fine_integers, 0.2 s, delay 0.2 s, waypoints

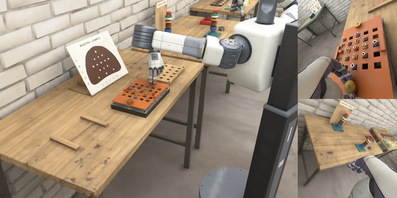R 398 -340 328, 0 0 -100, 88 -48 0, 96, tips 15 -12 123, 21 106 124, 4 106 125, -13 107 122, -28 104 102. L 463 264 62, 0 0 -100, 80 -60 0, 22, tips 13 -27 124, 24 -64 125, 6 -63 126, -10 -43 56, -22 -42 51. Base. Camera -548 1207 726, 64 -59 -49, -67 -74 0
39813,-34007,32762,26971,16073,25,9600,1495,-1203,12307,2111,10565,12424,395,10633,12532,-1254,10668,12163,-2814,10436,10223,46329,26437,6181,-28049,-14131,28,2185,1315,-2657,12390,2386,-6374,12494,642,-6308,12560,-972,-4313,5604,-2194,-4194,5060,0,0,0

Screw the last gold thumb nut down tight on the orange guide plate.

39693,-34097,32845,26971,16074,33,9600,1492,-1200,12307,2113,10562,12425,393,10631,12533,-1256,10666,12164,-2815,10434,10224,46329,26437,6181,-23347,-21001,-19,3228,1338,-2066,12423,2324,-7088,12508,674,-7088,12544,-976,-4274,5702,-2106,-4050,5178,3,3,-2
